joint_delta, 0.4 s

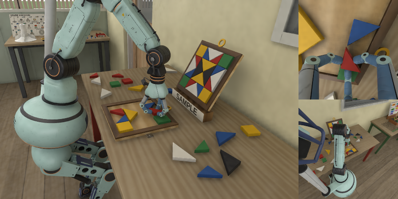R joints 45 18 110 11 45 -37, 302 -314 848, 0 0 -100, 97 -26 -1, 28, tips 0 -23 131, 20 10 132, -19 10 132. Torso joints 155. Base. Camera -36 -1009 1323, 36 81 -47, 92 -39 2

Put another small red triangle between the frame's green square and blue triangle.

R500500500500500500508t500496500i503502500m496502500 B500500500
